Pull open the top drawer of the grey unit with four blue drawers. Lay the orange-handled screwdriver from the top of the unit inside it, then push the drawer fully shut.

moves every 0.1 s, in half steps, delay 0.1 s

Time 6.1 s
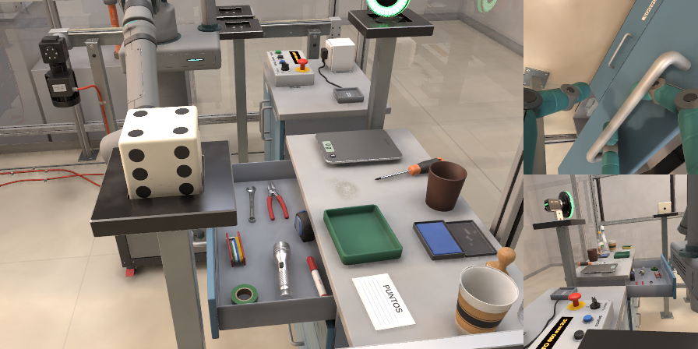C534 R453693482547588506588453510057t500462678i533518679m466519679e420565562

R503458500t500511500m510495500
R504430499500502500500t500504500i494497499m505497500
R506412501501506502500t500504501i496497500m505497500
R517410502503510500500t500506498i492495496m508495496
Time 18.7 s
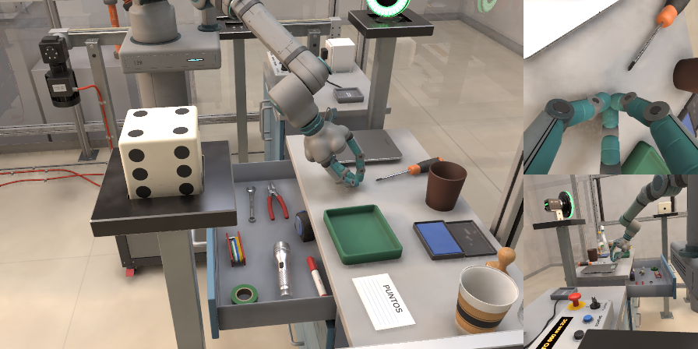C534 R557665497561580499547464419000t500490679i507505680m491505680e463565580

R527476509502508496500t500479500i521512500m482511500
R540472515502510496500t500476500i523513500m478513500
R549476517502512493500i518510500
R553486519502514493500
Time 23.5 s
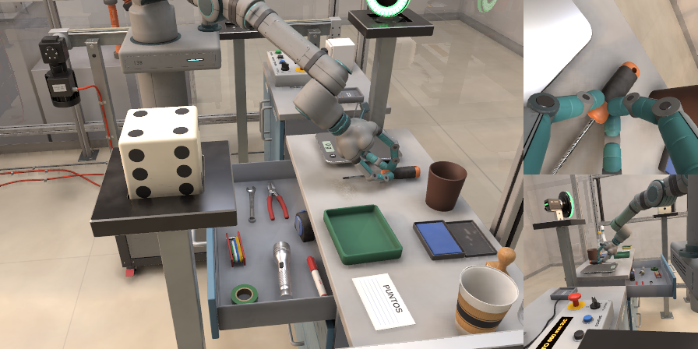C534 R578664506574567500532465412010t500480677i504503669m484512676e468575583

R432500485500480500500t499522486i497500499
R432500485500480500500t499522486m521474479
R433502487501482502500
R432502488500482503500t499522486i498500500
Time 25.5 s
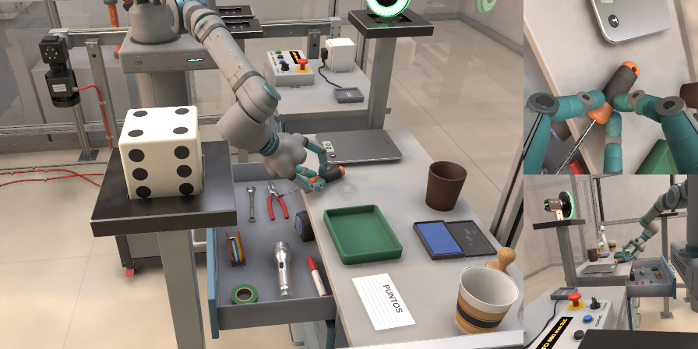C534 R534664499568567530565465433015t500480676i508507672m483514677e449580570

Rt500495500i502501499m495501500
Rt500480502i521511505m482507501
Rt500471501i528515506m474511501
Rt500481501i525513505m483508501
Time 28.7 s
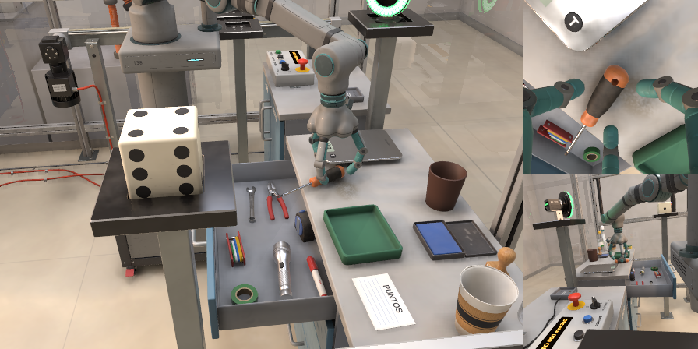C534 R543662502505600494550492414074t500453679i540523679m459524679e474571589

R500522500
R500510500
hold
hold
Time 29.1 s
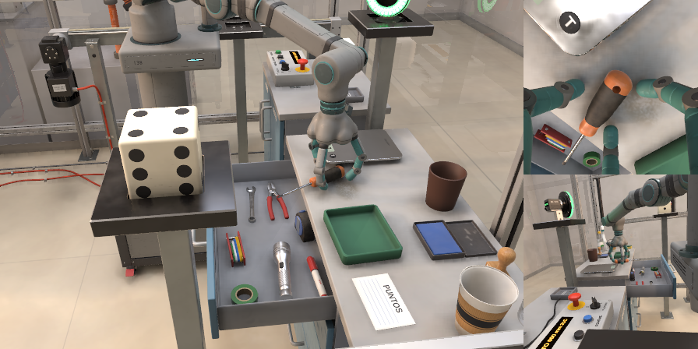C534 R543666502505600494550492414074t500453679i540523679m459524679e474575589

Rt500512500i490494500m511494500
hold
Rt500513500i490494500m511493500
Rt500512500i490494500m511493500
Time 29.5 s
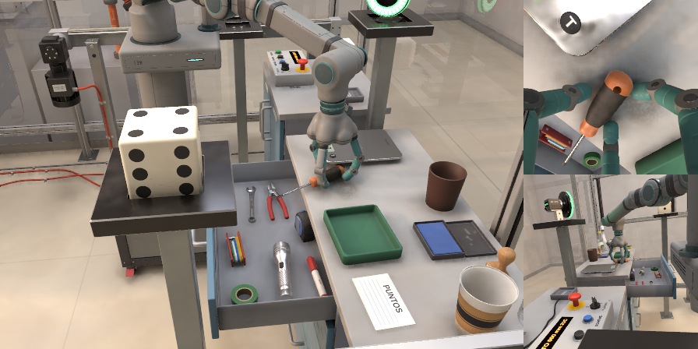C534 R543666502505600494550492414053t500464679i532518679m468519679e474575589

Rt500512500i490494500m511494500
Rt500504498i495497498m507496497
Rt500514492i482489489m520488487
Rt500524485i471482478m531480476
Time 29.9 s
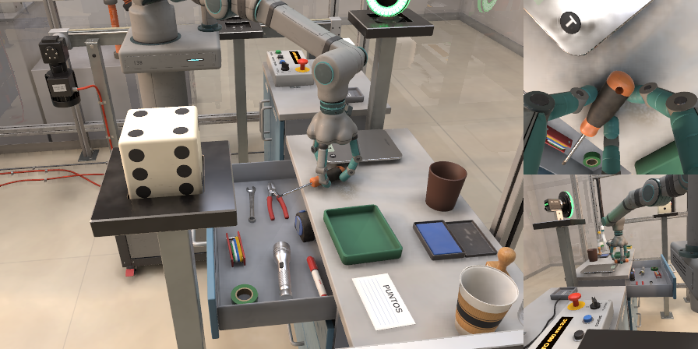C534 R543666502505600494550492414039t500471679i525515679m475516680e474575589

R500490500t500528484i469481477m530479477
R502472499t500530483i472479479m524480482
R498452497500498500500t500531483i475478482m520481486
R489438496500492500500t500530483
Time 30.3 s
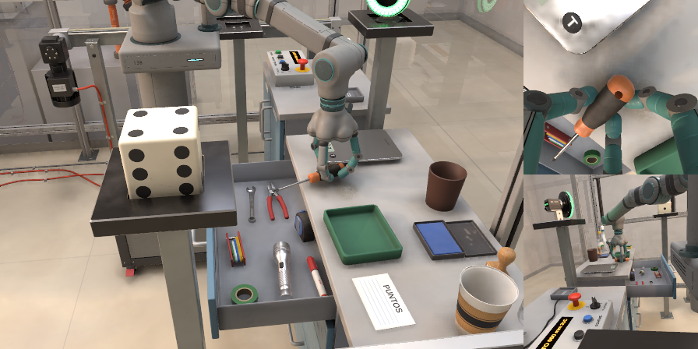C534 R543661502505600494550492414030t500471678i519516675m484513675e474571589

R474444493500484500500t500530484i476477482m520480485
R459462487501472502500i476476481m519479484
R441484483502460503500
R427494479501452502500t500530483i477476481
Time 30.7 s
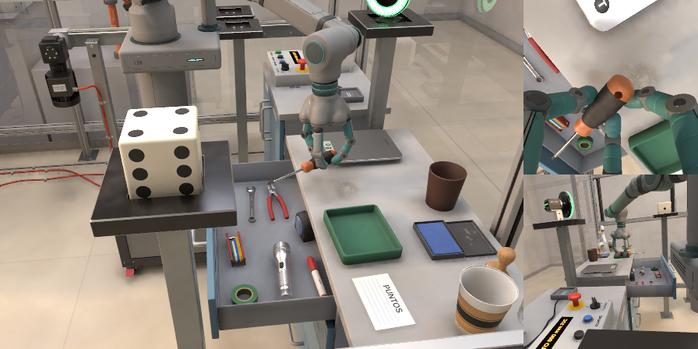C534 R536653500505600495564493423030t500470679i519515676m484513675e471560588

R420496477500448500500
R416498475500446503500t500531482i478475481m518480485
R419504475500444503500
R422512475500444500500
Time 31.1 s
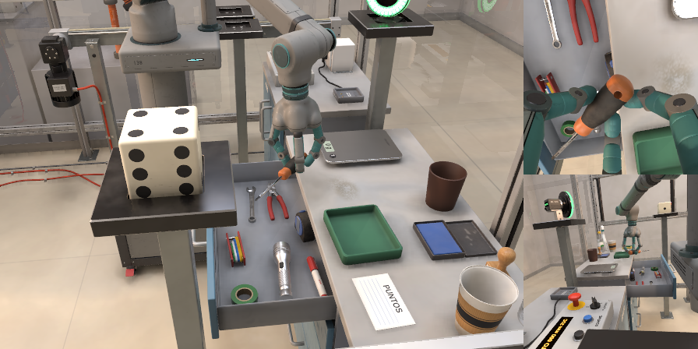C534 R519653495506600497589493454030t500470679i519515676m484512675e463550585

R429528478500448500500i479475482m516480486
R438552480500452500500
R454576488500458500500
R474590493500468500500t500532482i480475482m515480487
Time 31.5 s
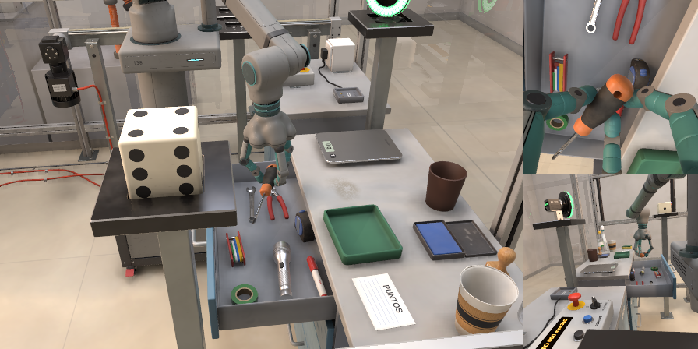C534 R504662490508600501599492491030t500470679i519514676m483512675e456550580

R489594496498478501500
R496590498498486501500t500532481i481474482m514480488
R499572498499490498500
R500550500499492498500t500533481m513480488
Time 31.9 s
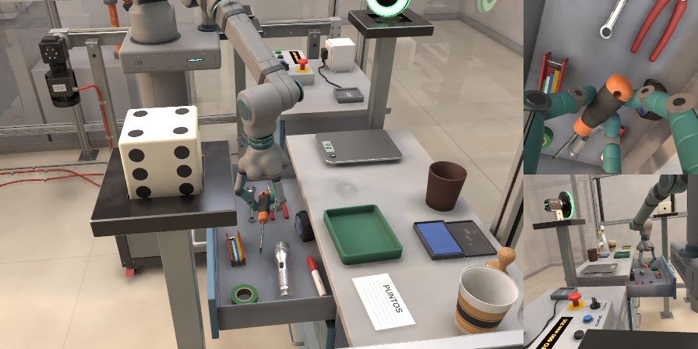C534 R502682490507600502600493507030t500470679i520514676m484512675e456563577

R502526499
R500510500i482474483m511480489
hold
hold
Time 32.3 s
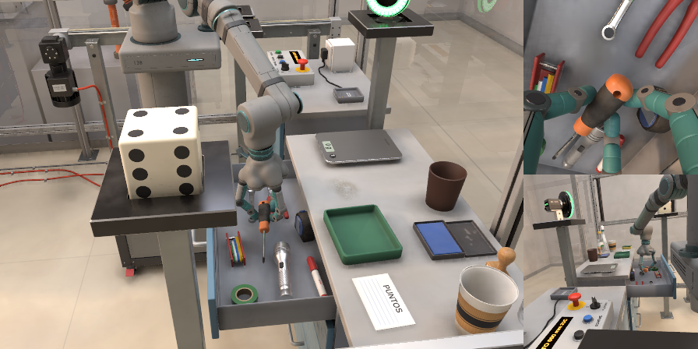C534 R502687490508600502599492510030t500469679i520514676m483512675e457569576

Ri483473483m510480490
R500502500
R501514502t500534480m509480491
R501528502
R500540503
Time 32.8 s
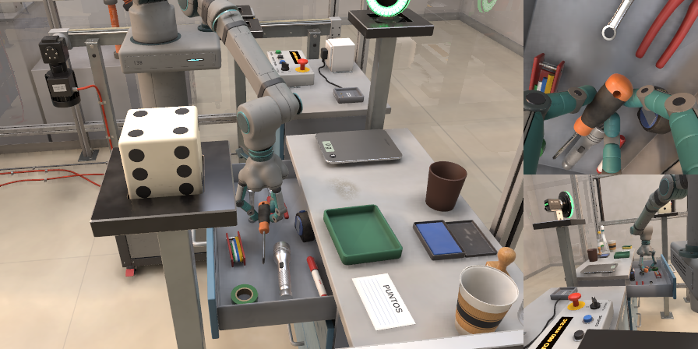C534 R502688490508600502599492509030t500469679i520513676m483512676e457570576

R501546502i484473484m508479491
R501546502
R501538502
R500528500t501534480m507478491
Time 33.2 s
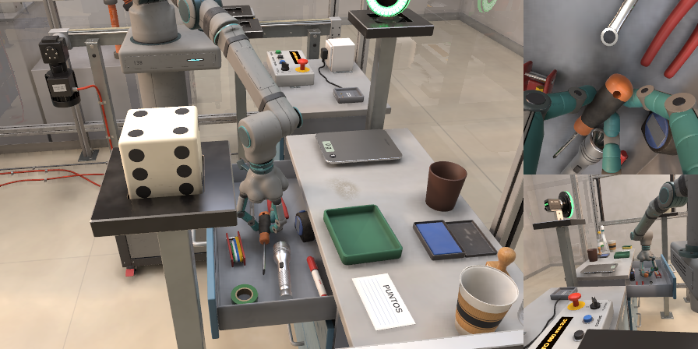C534 R502699491507600502599493509030t500469679i520513676m483512676e457581576

R502518499
R502508499
hold
hold
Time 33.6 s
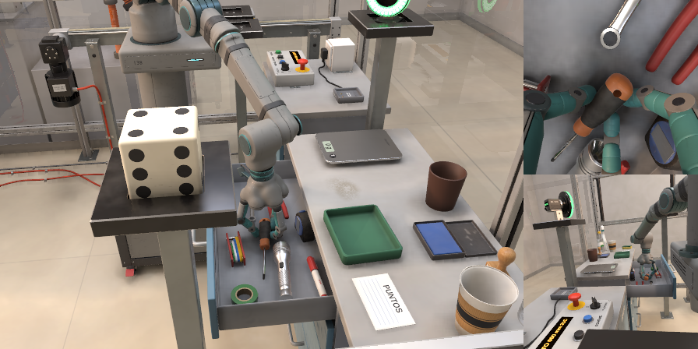C534 R502702490507600502599492509030t500469679i520513676m483511676e457583576

R498502501t501527486i484483488m508488494
Rt500510496i496493497m502494498
Rt500499500i501500500m499500500
Rt500497500i503501500m497501500
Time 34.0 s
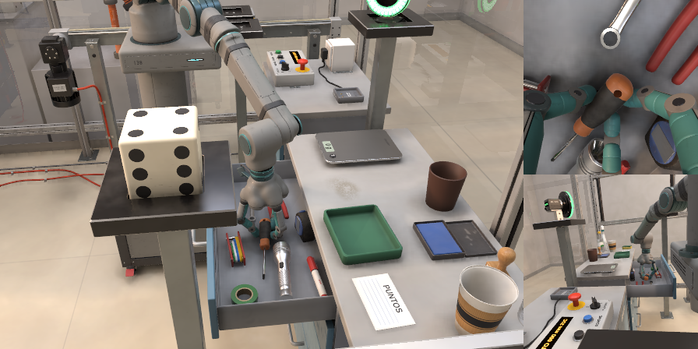C534 R502702490507600501599492509032t500468679i520514677m483512676e457583576

Rt500495500i504502500m495501500
Rt500490500i512505501m484507502
Rt500489500i514505501m481508502
Rt500489500i509503501m488506502
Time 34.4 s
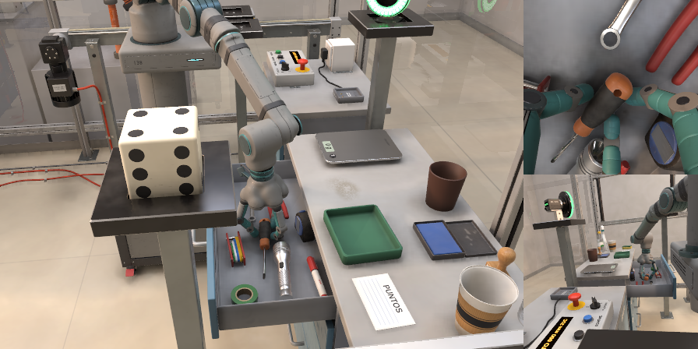C534 R502702490507600502599493509043t500464678i526517677m477515677e457583576

R500498500m496502501
R500480500t500495501i501500501
R500456500t500498501
R500428497499500498500t500505501
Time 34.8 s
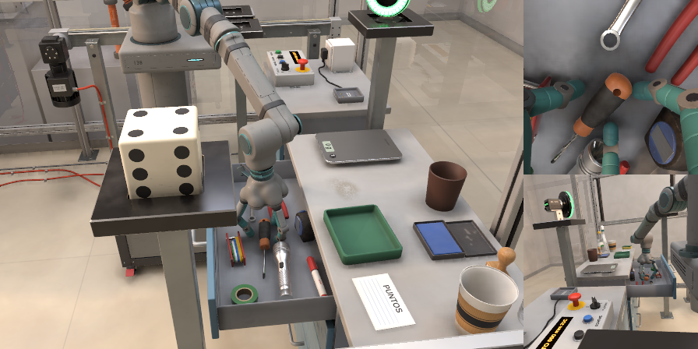C534 R502700491507600502599492509066t500453679i535520678m465520678e457578576

R498414501500500497500t500507500
R499400498502500496500
R492396499502500496500
R472410497502500493500
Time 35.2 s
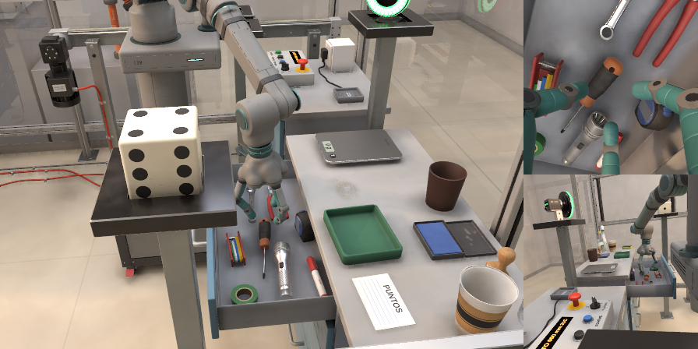C534 R502680490510599501599490509061t500459679i535520679m465520678e455559577

R450434491503498488500
R422464488503498485500
R399484483502500483500
R390496480504500482500e429482482
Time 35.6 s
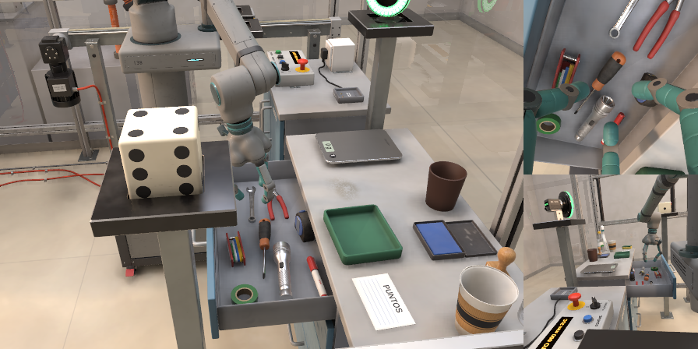C534 R492668489518598502598481510061t500459679i535520679m465520678e447548576

R388498481504498482500
R388500481502498480500
R391502482502500480500
R402506483502500483500
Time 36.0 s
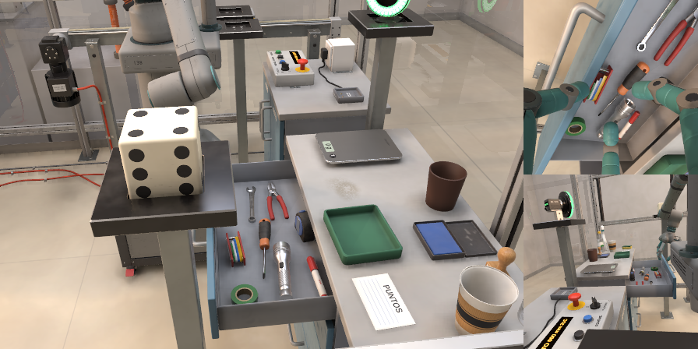C534 R468668485533594504594467510061t500459679i535520679m465520678e432545572

R418514486502498486500
R450532491501498489500
R482552496503500490500
R506566501502500493500
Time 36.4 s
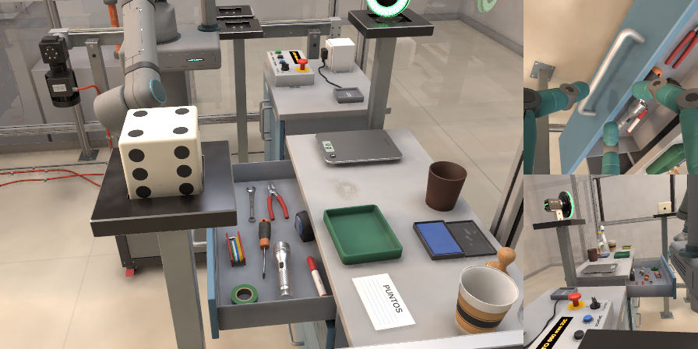C534 R451673482544590505589456511061t500459679i535520679m465520678e419552566

R514566502
R514552502499500498500
R507536499
R502518499
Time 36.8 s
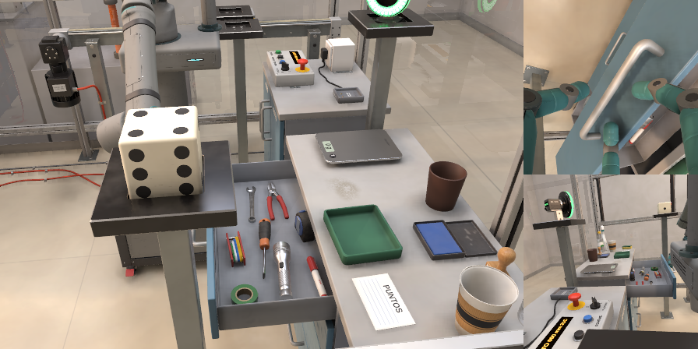C534 R453685482546588506588453511061t500459679i535520679m465520678e420562564

hold
hold
hold
R503498500t500505500i496498500m503498500
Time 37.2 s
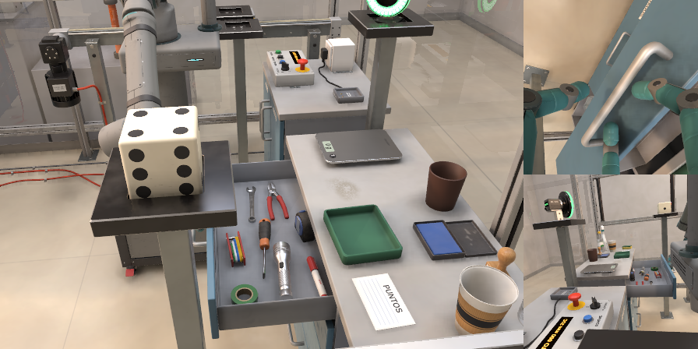C534 R453687482546588506588453511061t500459679i535520679m465520678e420562564

R504498502
R506500501t500505500i496498500m503498500
R506500501t500505500i496498500m503498500
R507500502t500505500i496498500m503498500
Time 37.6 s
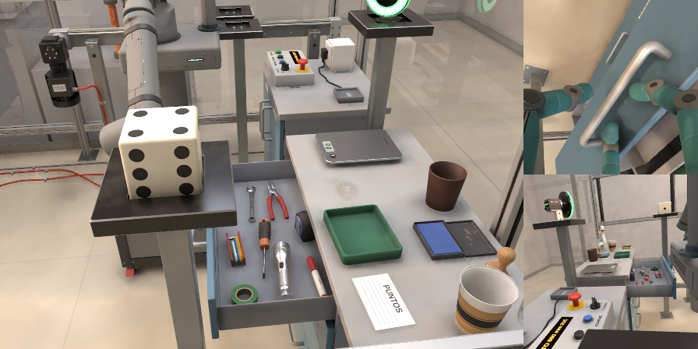C534 R454687482546588506588453510052t500465679i531518679m468518678e421562564

R512500503t500505500i496498500m504498500
R531500504t500505500i496498500m504498500
R552500505t500505500i496498500m504498500
R580500511t500505500i495500500m504500501
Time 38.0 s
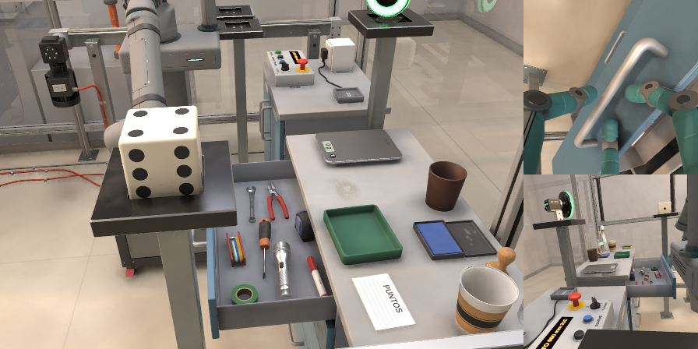C534 R458687483547588506588453510039t500472679i527513679m472513678e424562565

R600500513t500505500i495500500m504501501
R609500515t500500499i495500501m505500501
R611500514t500499499i495499500m505500500
R610500513i495498500m506499500
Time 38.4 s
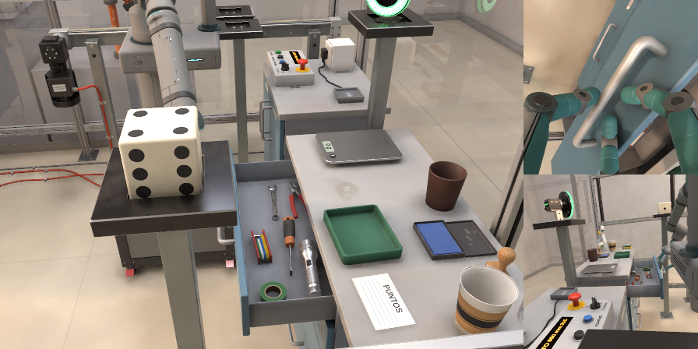C534 R476687485546588506588453510032t500474679i522512679m476512679e431563567

R608500514i495498500m506499500
R608498514i495499500m505499500
R602498513i495499500m505499500
R587498510i495499500m505499500
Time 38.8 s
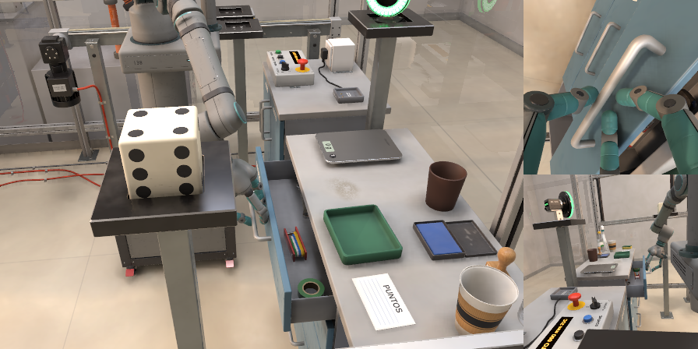C534 R501687488546589506588454510023t500472679i516508679m483507679e445568570

R565498507t500501500i495498500m505499500
R542498505i495498500m505499500
R528500503i495497500m505498500
R520498502i495497500m505498500
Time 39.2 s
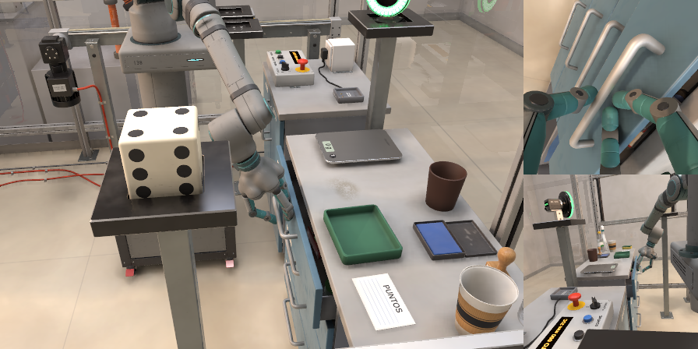C534 R513687489546589506588454510017t500471680i511506679m488506679e449571572

R520498502i496498500m505498500
R520498502t500504498i497499498m503500498
R520498502t500509497i492497495m508498495
R512498503t500513495i487494491m512495492
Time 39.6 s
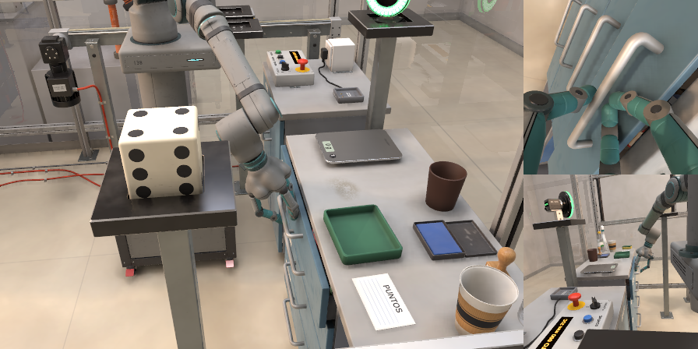C534 R517687490546588506588453510012t500470680i508503680m491503679e451573572

R506498501t500514494i486493490m514494491
Rt500512495i485494491
Rm514494491
hold
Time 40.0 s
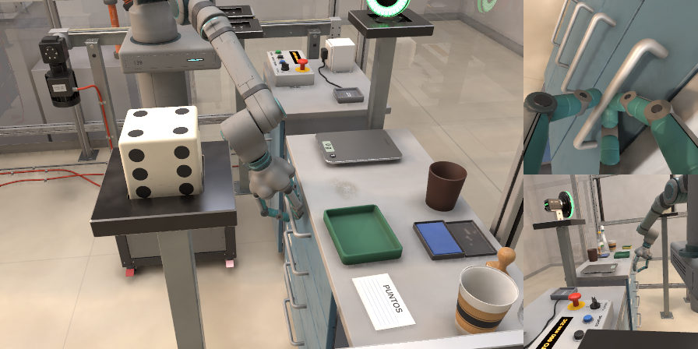C534 R519687490546588506588453510006t500477678i507503678m492503678e452574573

Rt500506496i490495492m510496493
R495496497t500498499i505504498m496504498
R492496496t500490501i520512501m481512501
R489496496t500488502i523514502m477514502
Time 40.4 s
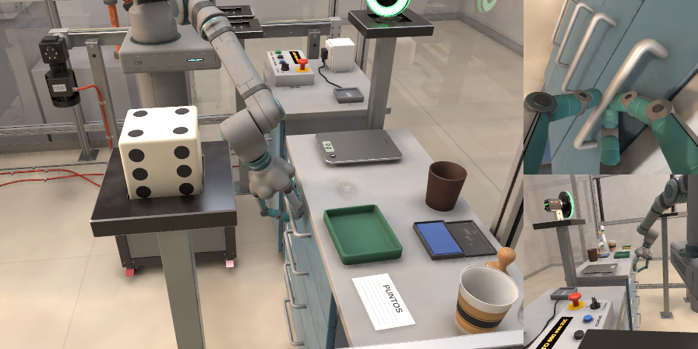C534 R519687490547588506588453510011t500476677i509506677m490506677e451574572

R487488500t500490501i519511501
R486468501i509505500
R478440497t500499500m497502500
R463422496
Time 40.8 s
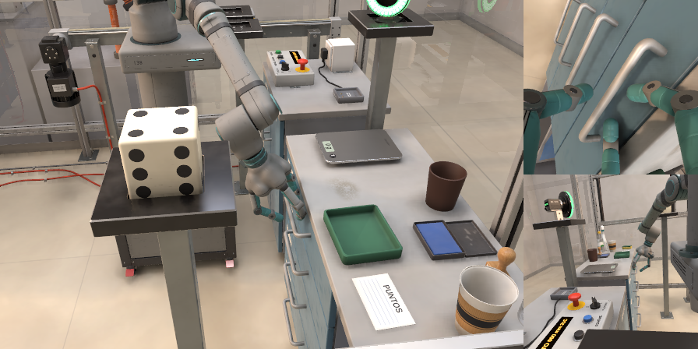C534 R516683489547588505588453510050t500464679i530517679m470517679e450570572

R447414494
R435422493
R442440495
R458460495
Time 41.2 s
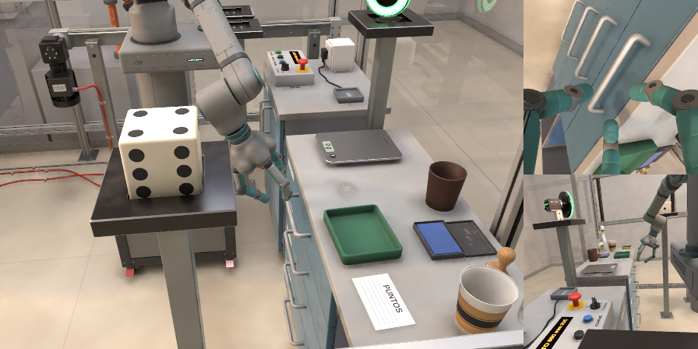C534 R506666488547588505588453510052t500464679i531518679m469518679e444553573

R478478497
R490492500
hold
hold
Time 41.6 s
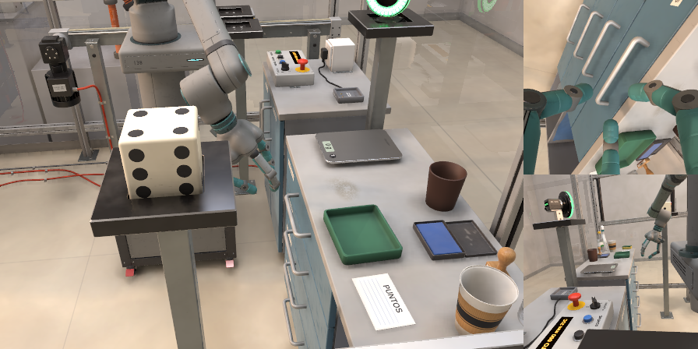C534 R500660488547588506588453510052t500464679i531518679m469518679e441548574

hold
hold
hold
hold
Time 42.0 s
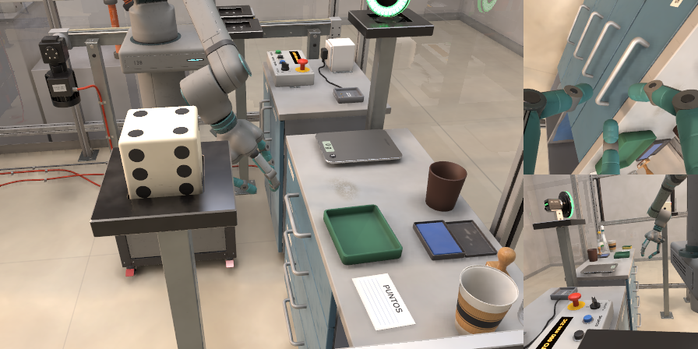C534 R500661488546588506588453510052t500464679i531518679m469518679e441548574

hold
hold
hold
hold
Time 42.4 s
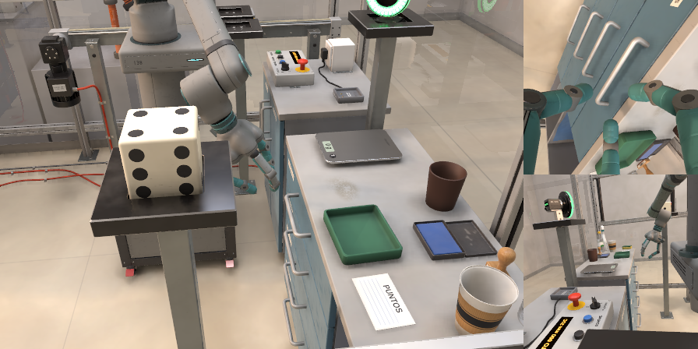C534 R500661488546588506588453510052t500464679i531518679m469518679e441548574

done
